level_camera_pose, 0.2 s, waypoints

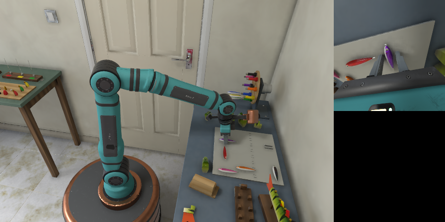R 313 853 863, 17 98 -4, 21 0 98, 34. Base. Camera 875, 0 61 79, 100 0 0
R578713466517598496521500598034 B500500500

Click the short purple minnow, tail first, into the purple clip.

R578713466517598496521500598000
